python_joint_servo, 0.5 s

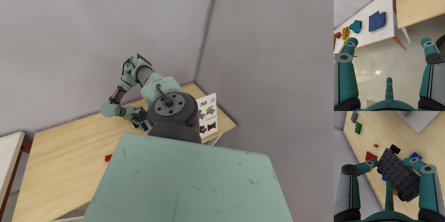R joints 75 59 -121 94 108 -108 31, 297 -519 117, -47 -48 -74, 51 54 -67, 65, tips 0 -38 147, 36 22 147, -36 21 147. L joints -30 68 74 122 -109 105 -142, 347 464 496, 66 -35 -66, -56 -82 -12, 142, tips 0 82 147, 71 -41 147, -71 -41 147. Torso joints 471. Base. Head -80 51. Camera 37 -75 762, 11 -62 -78, -98 -17 0
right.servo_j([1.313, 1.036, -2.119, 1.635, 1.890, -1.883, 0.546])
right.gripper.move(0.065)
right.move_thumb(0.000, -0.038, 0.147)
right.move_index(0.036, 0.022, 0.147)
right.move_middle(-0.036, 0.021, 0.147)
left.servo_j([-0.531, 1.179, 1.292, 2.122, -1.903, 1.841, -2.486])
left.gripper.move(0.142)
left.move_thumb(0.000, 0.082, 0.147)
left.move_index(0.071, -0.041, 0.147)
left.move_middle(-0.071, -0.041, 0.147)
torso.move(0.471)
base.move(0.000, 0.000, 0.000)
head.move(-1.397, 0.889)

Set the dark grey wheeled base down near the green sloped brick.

right.servo_j([1.366, 0.952, -2.114, 1.614, 1.944, -1.956, 0.544])
right.gripper.move(0.050)
right.move_index(-0.010, 0.016, 0.128)
right.move_middle(0.009, 0.015, 0.129)
left.servo_j([-0.531, 1.180, 1.290, 2.121, -1.903, 1.840, -2.487])
head.move(-1.396, 0.888)
